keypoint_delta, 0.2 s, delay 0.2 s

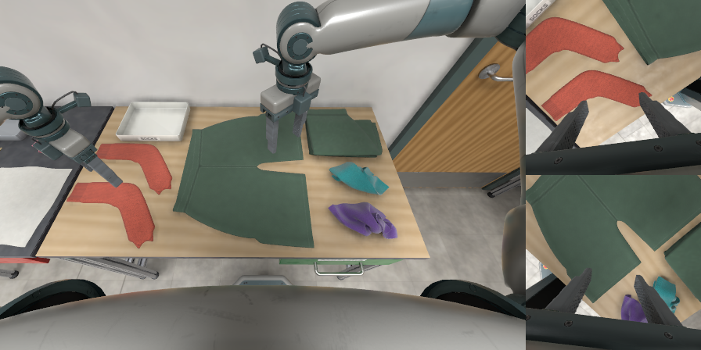R 59 434 382, 0 100 1, 78 -1 63, 79. L -439 500 314, 0 100 -1, 87 0 -49, 93. Base. Head 0 58. Camera 1512, 0 85 53, 100 0 0

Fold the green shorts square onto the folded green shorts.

R532577442525499491475500508 L539545500472501485526500516 B500500500 E500499
